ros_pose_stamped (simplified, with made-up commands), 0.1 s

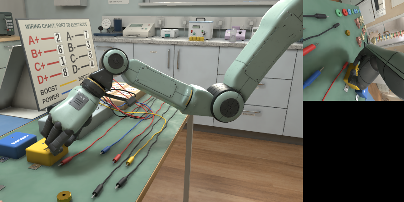R 657 375 756, 50 -1 -87, 0 100 -1, 6, tips 22 38 129, 24 74 131, 8 53 90, -14 48 80. Base. Camera 235 881 1084, 31 -90 -30, -94 -33 1
pose: {position: {x: 0.6569, y: 0.3753, z: 0.7561}, orientation: {x: 0.000, y: 0.966, z: -0.003, w: 0.258}}
gripper: {position: 0.0060}
thumb: {thumb_x: 0.0220, thumb_y: 0.0384, thumb_z: 0.1286}
index: {index_x: 0.0236, index_y: 0.0745, index_z: 0.1307}
middle: {middle_x: 0.0083, middle_y: 0.0526, middle_z: 0.0896}
ring: {ring_x: -0.0135, ring_y: 0.0484, ring_z: 0.0798}
base: {forward: 0.0000, left: 0.0000, turn_left: 0.000}

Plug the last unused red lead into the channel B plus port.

pose: {position: {x: 0.6599, y: 0.3749, z: 0.7468}, orientation: {x: 0.001, y: 0.966, z: 0.000, w: 0.259}}
gripper: {position: 0.0059}
thumb: {thumb_x: 0.0221, thumb_y: 0.0384, thumb_z: 0.1286}
index: {index_x: 0.0235, index_y: 0.0743, index_z: 0.1307}
middle: {middle_x: 0.0083, middle_y: 0.0526, middle_z: 0.0897}
ring: {ring_x: -0.0135, ring_y: 0.0483, ring_z: 0.0794}
